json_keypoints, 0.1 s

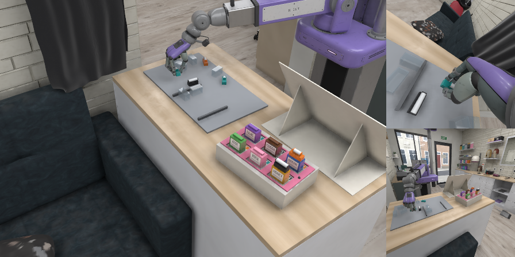R 677 -243 948, 0 0 -100, 98 -21 0, 14, tips 15 31 122, 24 60 122, 6 60 123, -8 29 64, -17 31 57. Base. Camera 1453 959 1869, -44 -61 -65, -82 58 1
{"arm": {"points": [677.0, -242.6, 1068.0, 660.3, -239.5, 947.9, 693.9, -246.7, 948.0], "thumb": [15.3, 30.7, 122.0], "index": [23.7, 60.4, 122.5], "middle": [6.0, 60.0, 122.8], "ring": [-7.7, 28.5, 64.4], "little": [-17.0, 31.2, 56.7]}, "base": [0.0, 0.0, 0.000]}

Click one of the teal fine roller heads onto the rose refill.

{"arm": {"points": [685.9, -184.7, 1078.2, 675.3, -182.8, 958.3, 695.0, -186.3, 958.2], "thumb": [15.8, 43.4, 118.2], "index": [22.3, 54.9, 121.7], "middle": [5.4, 52.9, 120.0], "ring": [-7.8, 28.6, 62.7], "little": [-16.5, 30.5, 58.2]}, "base": [0.2, -0.2, 0.000]}
